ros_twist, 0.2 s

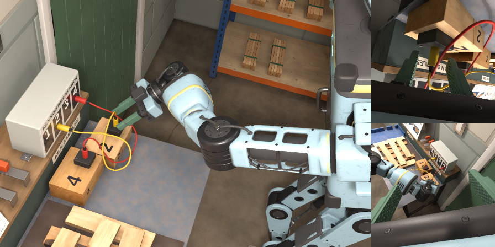R 393 -159 565, 60 63 -50, 80 -49 34, 110. L 629 39 89, 70 41 -59, -51 86 1, 45. Base. Camera 379 927 1132, 5 -66 -75, -98 -19 11

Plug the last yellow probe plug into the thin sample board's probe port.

right_twist: {linear: {x: 0.000, y: 0.000, z: 0.000}, angular: {x: 0.00, y: 0.00, z: 0.00}}
right_gripper: {position: 0.110}
left_twist: {linear: {x: -0.042, y: -0.023, z: 0.037}, angular: {x: 0.00, y: 0.00, z: 0.00}}
left_gripper: {position: 0.045}
cmd_vel: {linear: {x: 0.000, y: 0.000}, angular: {z: 0.00}}
